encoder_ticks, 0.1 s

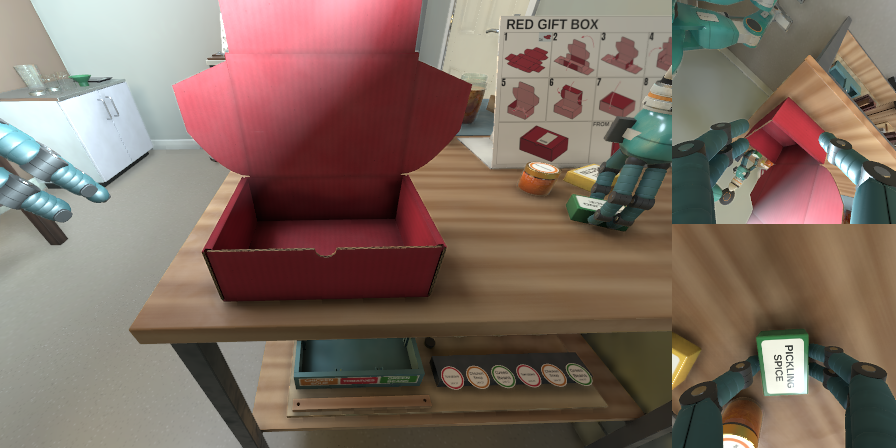R joints 60 64 -61 63 85 -77 -138, 521 -452 21, 0 0 -100, -86 52 0, 47, tips 0 -32 146, 12 32 147, -12 32 147. L joints 43 70 -34 107 -71 71 75, 407 197 144, -3 -64 -77, 78 47 -42, 76, tips 0 47 146, 12 -46 146, -12 -47 146. Torso joints 486. Base. Head -4 37. Camera 195 -6 257, 80 -6 -60, -7 -100 0
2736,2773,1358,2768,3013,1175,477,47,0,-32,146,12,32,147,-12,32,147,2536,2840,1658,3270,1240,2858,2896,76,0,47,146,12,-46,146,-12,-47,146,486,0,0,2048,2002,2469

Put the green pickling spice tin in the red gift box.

2736,2773,1358,2767,3013,1176,476,30,0,-17,143,12,20,145,-12,20,145,2536,2839,1658,3270,1240,2858,2896,76,0,48,146,12,-46,146,-12,-46,146,486,0,0,2048,2002,2469
